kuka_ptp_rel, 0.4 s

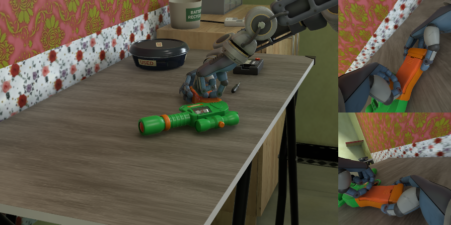R joints 32 80 33 45 40 66 -39, 860 -171 22, -26 85 -46, 95 30 0, 42, tips 13 13 105, 20 67 105, 5 68 105, -8 36 47. L joints -55 63 -55 79 50 26 6, 832 -104 35, 5 1 -100, -98 -17 -5, 0, tips 15 -33 89, 16 -47 91, 6 -37 55, -9 -35 49. Torso joints 398. Camera 664 1171 446, 19 -93 -33, -98 -20 -2

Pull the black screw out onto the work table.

R: GRIP(26.9)
L: PTP_REL {A1 -0.47, A2 0.45, A3 -1.14, A4 0.20, A5 1.98, A6 0.55, A7 -1.35}
L: SET_middle({middle_x 0.0, middle_y 0.0, middle_z 1.7})
L: SET_ring({ring_x 0.0, ring_y 0.0, ring_z 1.1})
